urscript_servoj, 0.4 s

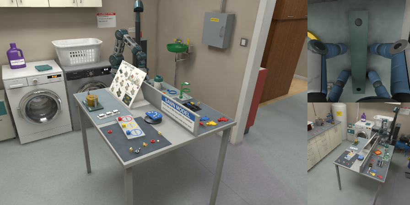R joints -52 -64 10 123 0 46 -107, 30 416 901, 0 0 -100, -75 -66 0, 68, tips 0 -43 158, 43 0 158, 0 44 157, -43 0 158. Torso joints 570. Base. Camera 947 2195 1667, -46 -77 -44, -86 50 3
servoj([-0.9006, -1.1092, 0.1756, 2.1516, 0.0051, 0.8116, -1.8613])
rq_move(147)
set_thumb([0.000, -0.043, 0.158])
set_index([0.043, 0.000, 0.158])
set_middle([0.000, 0.044, 0.157])
set_ring([-0.043, 0.000, 0.158])
set_torso([0.570])
set_base([0.000, 0.000, 0.0000])

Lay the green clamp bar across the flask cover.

servoj([-0.9006, -1.1075, 0.1778, 2.1497, 0.0020, 0.8131, -1.8632])
rq_move(163)
set_thumb([0.000, -0.038, 0.158])
set_index([0.038, 0.000, 0.158])
set_middle([0.000, 0.039, 0.157])
set_ring([-0.038, 0.000, 0.158])
set_base([0.000, 0.000, -0.0006])
